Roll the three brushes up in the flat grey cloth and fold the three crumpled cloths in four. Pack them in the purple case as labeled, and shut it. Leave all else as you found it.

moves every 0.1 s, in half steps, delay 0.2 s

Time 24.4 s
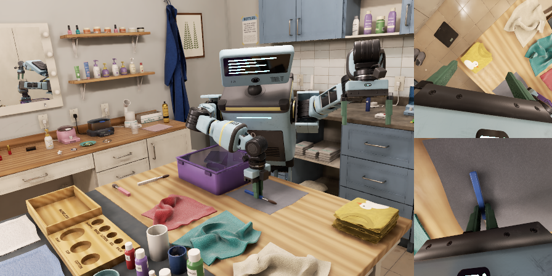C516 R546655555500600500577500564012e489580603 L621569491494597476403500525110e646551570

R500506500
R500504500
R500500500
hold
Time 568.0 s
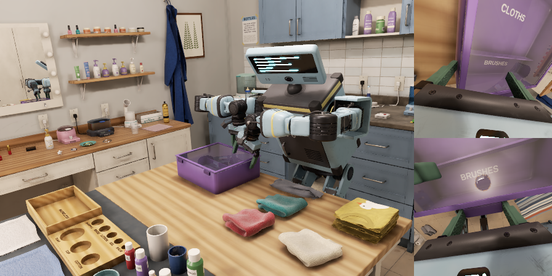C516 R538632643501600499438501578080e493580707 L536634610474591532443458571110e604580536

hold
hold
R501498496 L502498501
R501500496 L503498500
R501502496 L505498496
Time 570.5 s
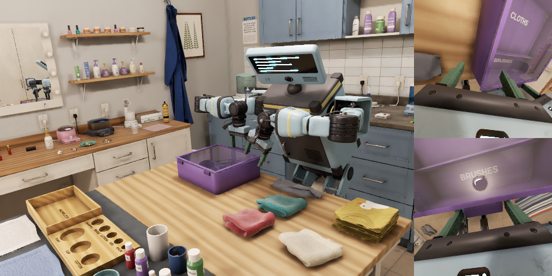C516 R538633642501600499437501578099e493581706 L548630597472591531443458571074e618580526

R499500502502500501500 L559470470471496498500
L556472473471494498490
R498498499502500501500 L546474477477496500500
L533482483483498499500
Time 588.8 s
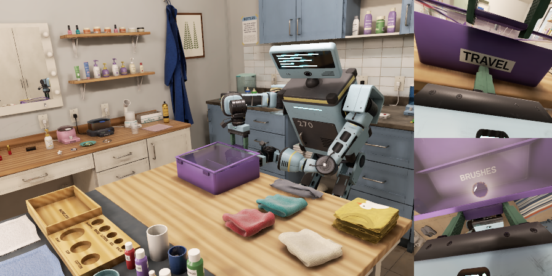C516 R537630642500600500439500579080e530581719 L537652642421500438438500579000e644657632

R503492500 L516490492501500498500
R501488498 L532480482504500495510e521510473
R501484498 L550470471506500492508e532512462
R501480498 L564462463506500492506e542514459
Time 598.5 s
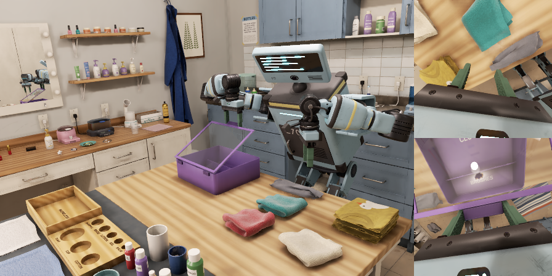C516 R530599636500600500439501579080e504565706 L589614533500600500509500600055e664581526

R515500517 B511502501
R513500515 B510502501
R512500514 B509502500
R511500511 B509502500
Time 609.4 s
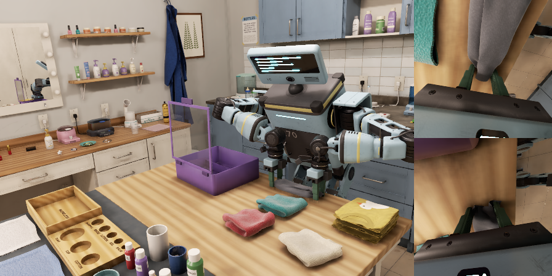C516 R570656586500600501574500567046e519577637 L606658549501600500574500568036e677598519

R500500500500500500494 L500500500500500500490
L500500500500500500497
hold
hold
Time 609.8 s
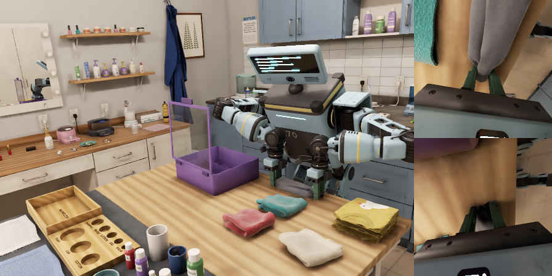C516 R570656586500600501574500567031e519577637 L606658549501600500574500568023e677598519

R500500500500500500490 L500500500500500500490
R500500500500500500490
R500500500500500500494 L500500500500500500497
hold
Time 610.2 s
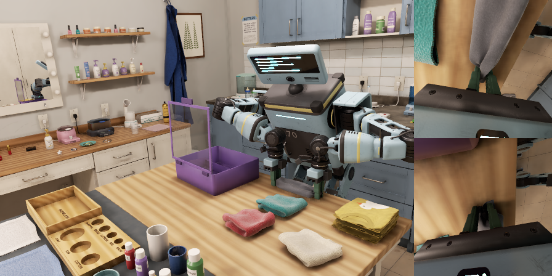C516 R570656586500600501574500567021e519577637 L606657549501600500574500568014e677598519

hold
hold
R501500498500500500492 L500500500500500500494
R501500498500500500492 L500500500500500500494
hold
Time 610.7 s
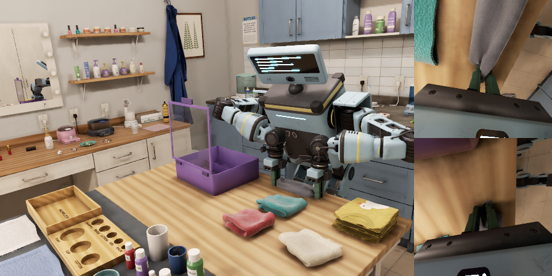C516 R570656586500600501574500567009e519577637 L606657549501600500574500568006e677598519

R500502500
hold
L500502500500500500490
hold
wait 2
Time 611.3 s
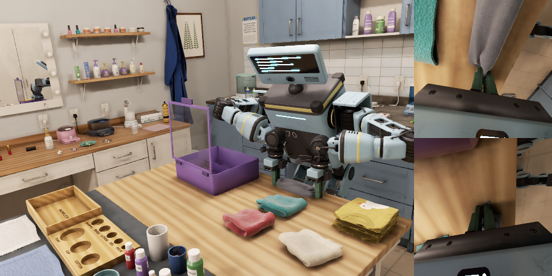C516 R571656585499600501574500567007e519577637 L606657549500600500574500568004e677598519

hold
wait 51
R500500500500500500497
hold
hold
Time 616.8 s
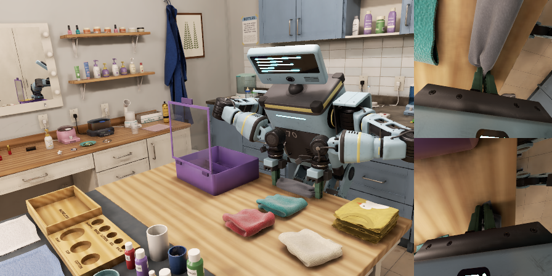C516 R571656585500600501574500567007e519577637 L606657549500600500574500568004e677598519

hold
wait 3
R497496500498500499500 L501496498
R497490500498498499500 L502490497
R496482502 L502482497499498502500
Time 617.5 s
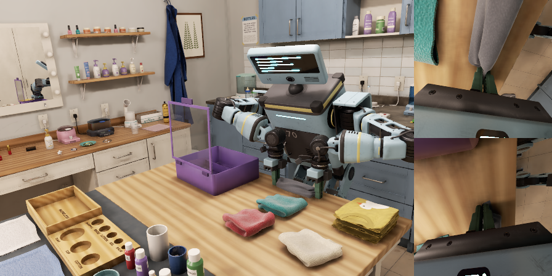C516 R570656586499600501574500567005e519577637 L606657549500600500574500568004e677598519

R496476502500498500500 L502476497
R496474502 L501472498
R498474503 L503474500
R499478502 L501480498
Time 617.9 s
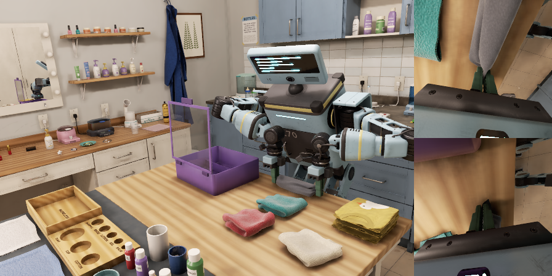C516 R570652586500600500573500568004e518575639 L606654548500600500573500568004e678597519

R500484500 L501486498
L501492498500498500500
hold
hold
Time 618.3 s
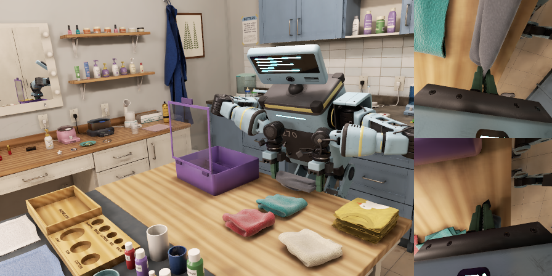C516 R570648586500600500573500569004e518573640 L607649548500600500573500568004e679595519

R499500502500498500500
hold
hold
hold
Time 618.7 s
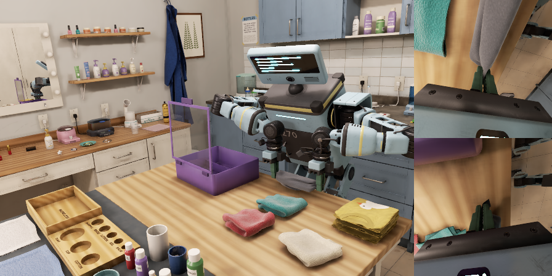C516 R570648586500600500572500569004e517572640 L607649548500600500573500569004e679595519

R497486500 L498486499
R496468502 L496468499e494484498
R495448504500502500500 L494450501500502500500e490476497
R494438505 L492438501
R489436507502502501500e499460517 L488434503
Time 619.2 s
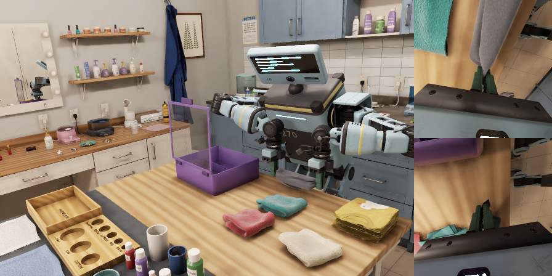C516 R569644586500600500572500569004e517571641 L606646548500600500573500569004e678594519

R484438511 L484436505
R476442514 L475444509501502498500
R468448518 L469450514
R462456523500502500500 L460456519500502500500
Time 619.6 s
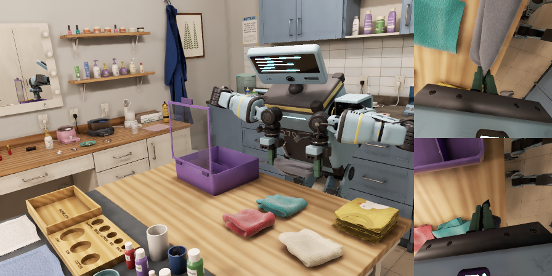C516 R567631588500600500573500568004e516563645 L604632549499600500573500568004e674589518

R455462529502504501500 L453462525
R450468532 L448468528500502500500
R447472532500502500500 L445472528500504500500e428478502
R446478534500504500500 L442478529e427478507
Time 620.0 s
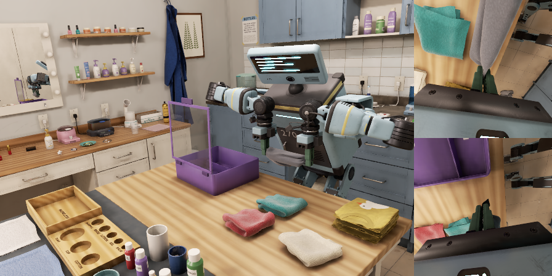C516 R559621592500600500574500567004e512559653 L595622553500600501574500567004e662585517

R445484536 L443482532
R443488537 L442488533500502500500e430482512
R443492537500502500500 L440494535e435468515
R442496539 L437498535499502502500e436470521
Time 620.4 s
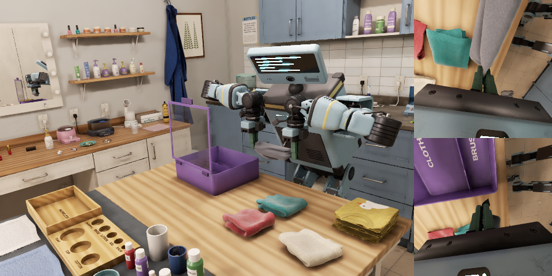C516 R548616600500600500576500565004e506558665 L583617559500600501575499566004e646581518

R442498539502502501500 L439498533499502502500e436484521
R442498539502502501500 L439500533500502500500e437492522
R441498538 L439500533500502500500
R441500538500502500500 L439500536
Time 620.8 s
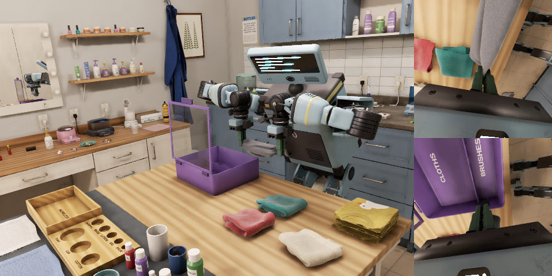C516 R536615608500600500576500565004e501559677 L570616567500600500576500564004e631576522

R442500539e490510555 L439500536500502500500
R444502540500502500500e494506554 L440502535
R444502540502502501500 L440504535500502503500
R444504540502502501500 L439506536500502503500
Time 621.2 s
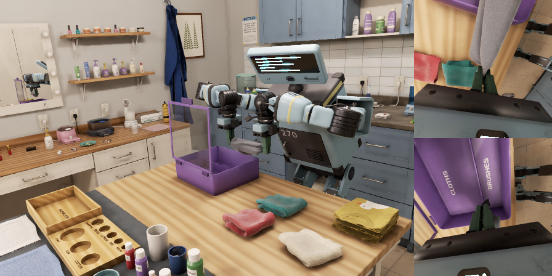C516 R521615617500600500577500563004e498562693 L555616576501600500578499563004e614574531

R444506540 L439510536500502500500
R444508540500502500500 L441512538
R443510542 L442512539e452496546
R443510542500502500500 L442512539500502503500
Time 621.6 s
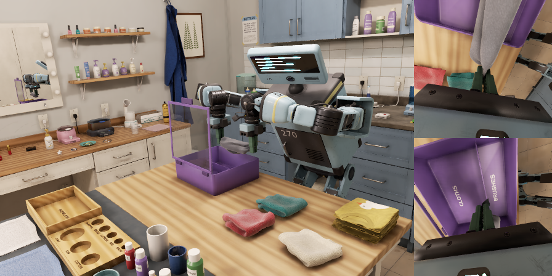C516 R511615625500600500578500563004e497565701 L544617583501600501578499562004e605574537

R447512540 L443512537
R453518537502502501500 L449520534500502500500
R460526532e504510531 L455528529
R476540522 L473544519
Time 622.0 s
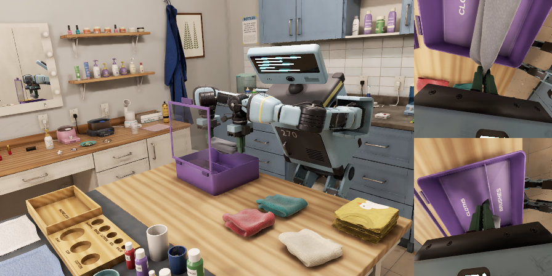C516 R499618634500600500579500562004e497569711 L532619592500600501579499561004e595574547

R489550511 L488556509
R499550504500500500500 L496552502
R500540503 L500540500
R502520501 L500522500
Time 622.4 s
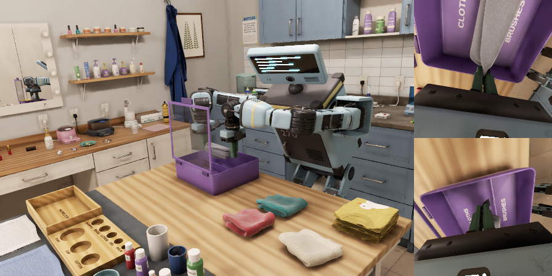C516 R493626639500600500579500561004e497573716 L526627596501600500579499561004e590579553

R500506500
hold
L501500498
hold
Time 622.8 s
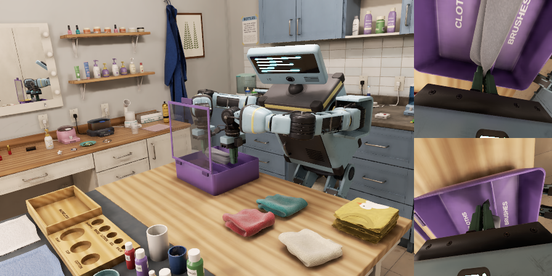C516 R493631639500600500579500561004e497575716 L526633597500600500579500561004e589582553

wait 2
R506506505 L506506505
R513512510 L513512510e504498495
R521518516 L519518515
R524522521 L524520518
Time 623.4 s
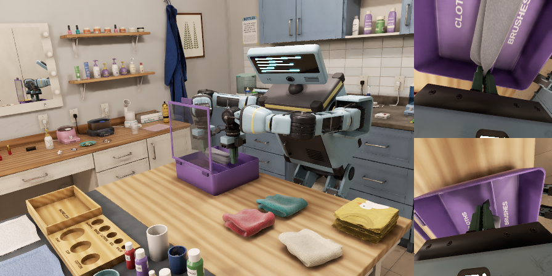C516 R494631639500600500579500561004e497575716 L526633597500600500579499561004e590582553

R527522524501500498500 L530522520
R532518524502500497500 L531518522502500497500
R533514526504500495500 L533516523504500495500
R532514524505500494500 L532516524505500494500
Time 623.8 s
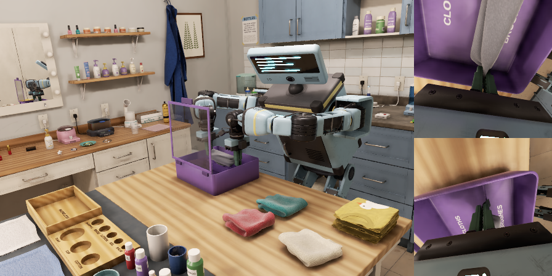C516 R498636643500600500579500561004e498577720 L531637601500600500579500561004e591584551

R525520520506500492500 L527520521506500492500
R519530517509500489500e500502497 L521528516507500491500
R515536514510500487500e496506495 L514536511509500489500
R511538509509500489500e495512491 L511540509510500487500
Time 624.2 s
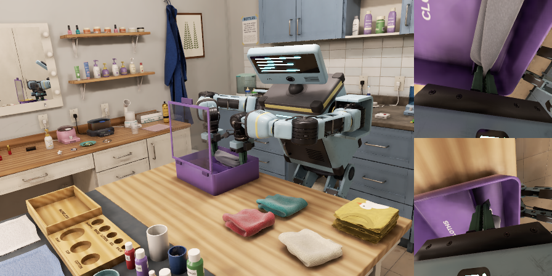C516 R506640648505600504579493561004e498579723 L538642606505600504579493561004e591589550

R509542507507500491500 L508542506507500491500
R506542505506500492500 L508542506505500494500
R505534504504500495500 L506534505504500495500
R505524504502500497500 L503524502504500495500
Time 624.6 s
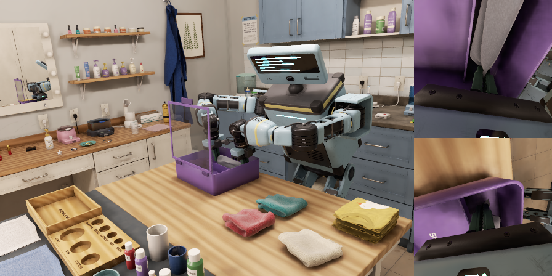C516 R508648650513599510578484560004e497581721 L540649608513599510578484560004e591593551

R502512504
R499504502 L501504498
hold
hold
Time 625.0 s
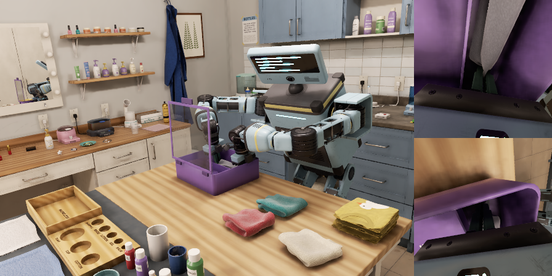C516 R509653651516598512577480560004e497584720 L541655609516598512577480560004e591597551

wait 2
R500500500502500501534 L500498500500500500534
hold
R498498499
hold
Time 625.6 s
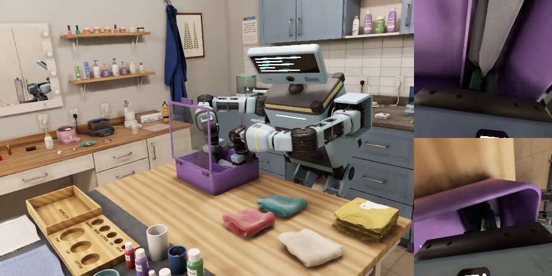C516 R509653651515598512578480560017e497584720 L541655608515598512577480560017e591597551

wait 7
L499498502
hold
hold
hold
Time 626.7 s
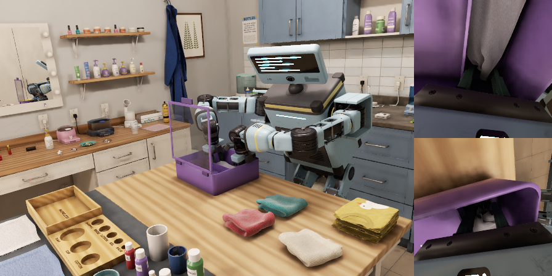C516 R508653651515598513578480560038e497584720 L541655609515598512577480560038e591597551

R500490500499500502500 L500490500497502500500
R498476499498500503504 L498476499496502502504e498478499
R497462498495500504500 L497462498496500505500e501470496
R497454498494500505500 L498452496495500506505e501466496
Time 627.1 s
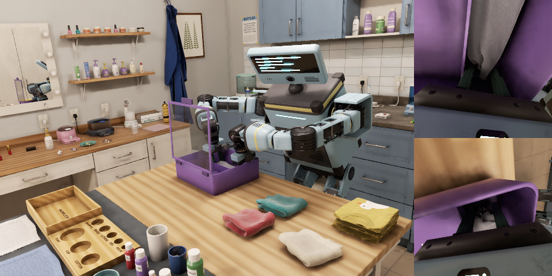C516 R508652651514598512578481560039e497583720 L541653609515598511578481560038e591597551

R497448498495500506500 L496448495495500506500e500464497
R497448498495502506500 L495448496495500506500
R495446496495500506500e505478509 L495446496495500506500
R495446496495500506500e505476509 L497446498494500508500
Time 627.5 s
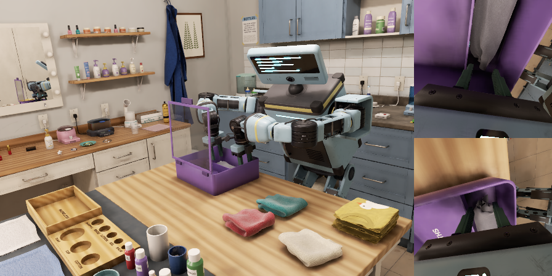C516 R508642650510599508578487561042e498580723 L540643608511599508579487560043e591590551

R495448496495500506500e505480506 L497448498494500508500
R494450498495500506503e506480505 L497450498495500506500
R495448496495500506500 L497448498495500506500
R497448498495500506500 L497450498495500506500
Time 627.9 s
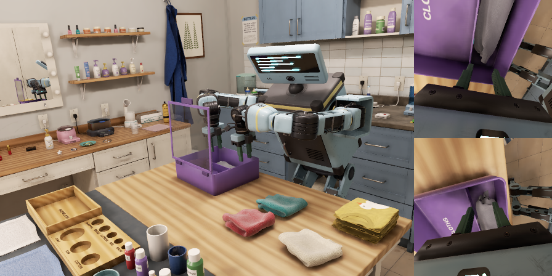C516 R507630649505600504579493561042e499576724 L539631607505600504579494561043e591582550

R497456498495500506500 L497456498495500506500
R497470498 L497470498
R498486499499500502500 L498484499
hold
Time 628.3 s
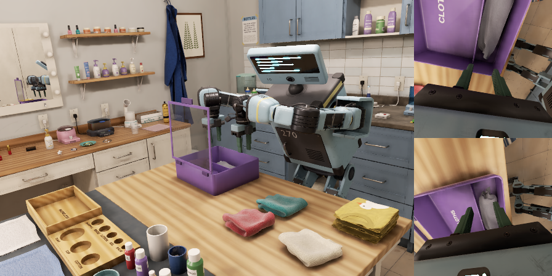C516 R506620649501600500579499561045e500572726 L539621607500600500579499561043e592576551

hold
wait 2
R499500504500494500500 L506502489500494500503
R501498508500486500500 L511502476500486500504
R502496514500476500500 L519502462502476501500
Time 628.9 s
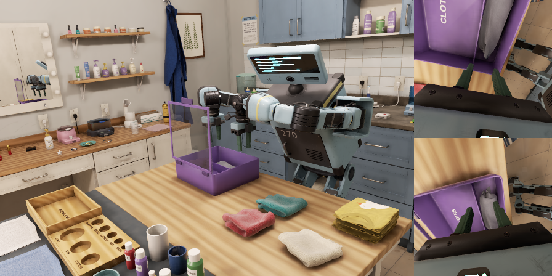C516 R506619649500600500579500561045e500572726 L539620606501600500579499561043e592575551

R503496520500470500500 L524504453503470500500
R503498522500466500500 L526504447503466500500
R503498522500466500500 L526504447503466500503e543496457
R503496520500466500500 L526504447503466500500e542496462
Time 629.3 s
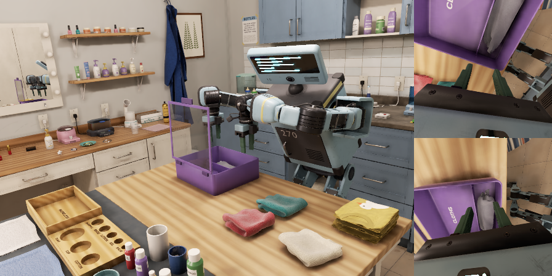C516 R506618652500600500569500573045e501573729 L542621599500600501569499573047e597576545

R503496520500466500500 L526502447504466498500
R501496521500468500500 L526504447504468498500
R503496522500468500500 L526504447503468500500
R503496522500466500500 L528504448501466498500
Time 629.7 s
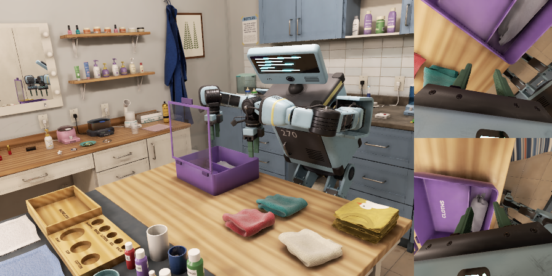C516 R507617656500600500548500588045e503575733 L548621587500600504548497588050e606576536

R503496520503466500500 L528502448501466498504
R501496521503468500500 L526502447503468500500
R501498521500468500500 L526504447503468500500
R503498522500466500500 L526504447503466500500e548502477
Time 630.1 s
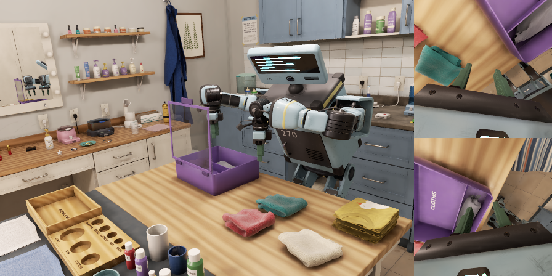C516 R507617661500600500524500597045e505576737 L554622576500600505524495597054e616577529

R503496522500466500500 L526504447503466500500e549496480
R503496520500468500500 L526504447503468500500
R503496520500468500500 L526504447503468500504
R503496522500466500500 L527510445503466500500
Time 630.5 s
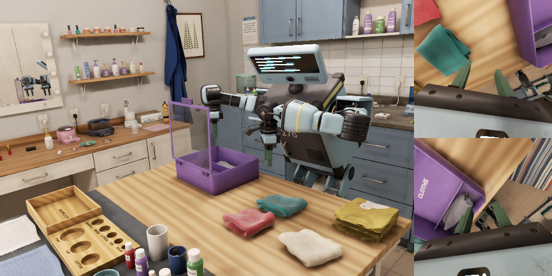C516 R508616666500600500499500600045e507578741 L559623564498600507500493600054e627578523

R504496524500466500500 L528516444503466500500
R506494525501468498500 L528524444504468501500
R506494525501468498500 L530530442506468502500
R508494526500468500500 L532540439508468503500
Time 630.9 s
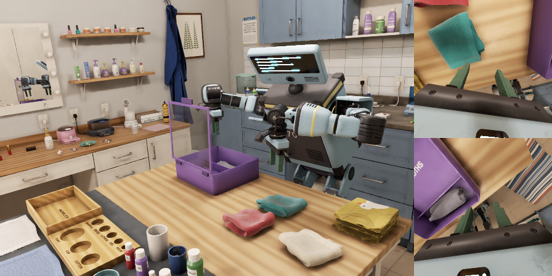C516 R509615671500600500472500596045e510581746 L566626551496600509472490596058e641581519

R508494529500470500500 L534544440509468505500
R510492530500468500500 L535548439509470505500e569522495
R509494527500468500500 L532548439509470505500e567518499
R507496523500476500500 L526542450506474505500
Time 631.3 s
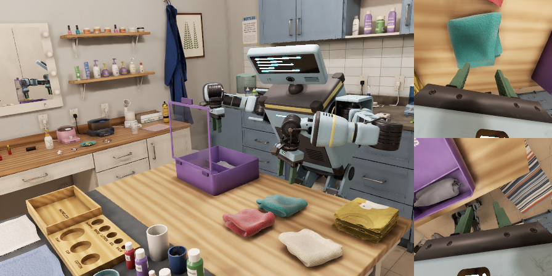C516 R510614676500600500453500588045e513582750 L572633540492599513453484587058e652586517

R505498516501484498500 L520532465503482502500
R503498510501490498500 L509514482502490501500
L502504494
hold
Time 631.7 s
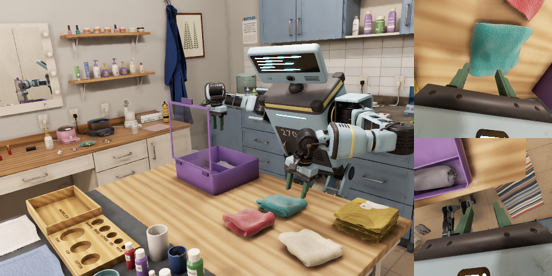C516 R512613681500600500437500578045e517583754 L578642529486598516438479576058e663590517

hold
hold
L497520500500498500500
L496542499500496500500
L494552498501494498500
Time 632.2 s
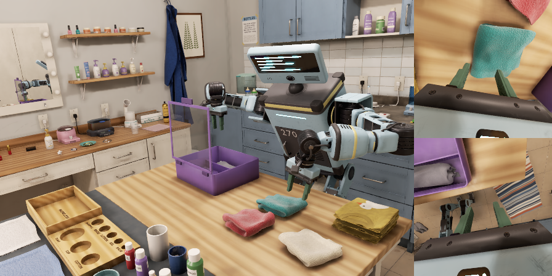C516 R512613682500600500435500576045e517584754 L578643528485598516437478575058e663590517

L494548498501494498500
L496528499
L499510502
R500498500
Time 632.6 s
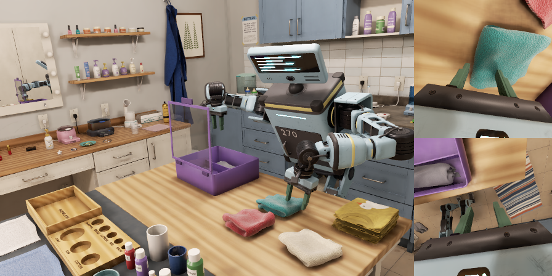C516 R512613682500600500436500576045e517584754 L577653528486598516434479572058e662594517

hold
hold
L500502500
L500504500
L499506502
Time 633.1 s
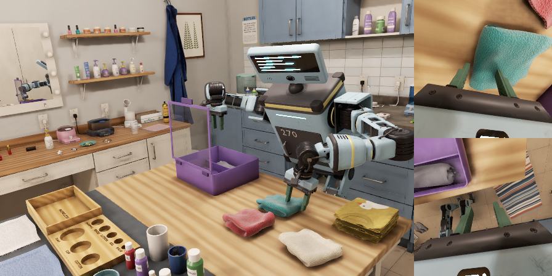C516 R512612682500600500436500576045e517583754 L577654528486598516434479572058e662594517

L499506502
L499506502
L499506502
L499508502
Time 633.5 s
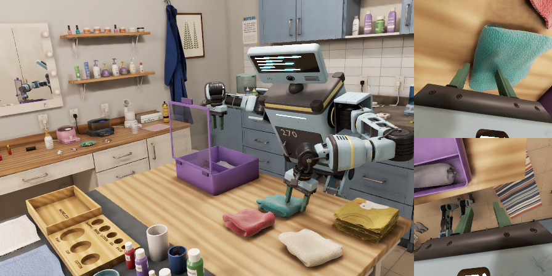C516 R512612682500600500436500576045e517583754 L577655528486598516434479572058e662595517

L500508500
hold
L500504500500500500493
hold
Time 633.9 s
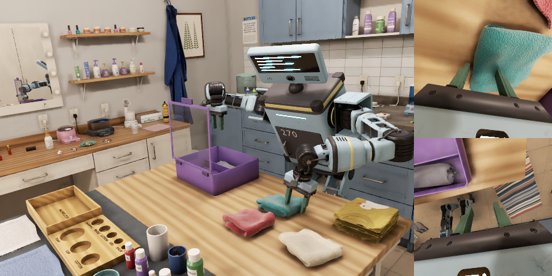C516 R512612682500600500436500576045e517583754 L577656528486598516434479572058e662595517

hold
L500504500
hold
hold
L500506500
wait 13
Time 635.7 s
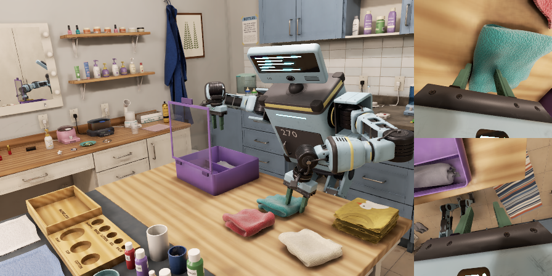C516 R512612682500600500436500576045e517583754 L576656528485598516434478572051e661596517

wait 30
L500508500500500500490
L500506500500500500490
hold
hold
L501508498500500500494
hold
